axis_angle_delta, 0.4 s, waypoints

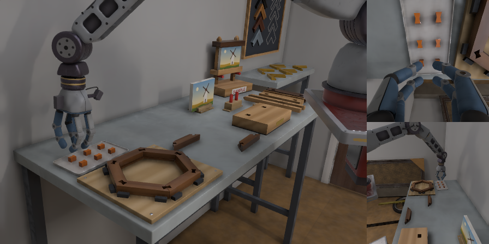R 900 84 884, 3 6 -100, -89 46 0, 19, tips 18 -18 147, 18 17 147, -18 17 147, -18 -18 146. Base. Camera 527 835 1252, 11 -93 -35, -99 -13 5

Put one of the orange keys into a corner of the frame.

position: 2.4 0.3 -2.3; rotation: 0.49 -0.87 0.08 0.5; gripper: 2.0; thumb: 0.0 0.0 0.1; index: 0.0 0.0 0.0; middle: 0.0 0.0 0.0; ring: 0.0 0.0 0.0
base: 0.0 0.0 0.0
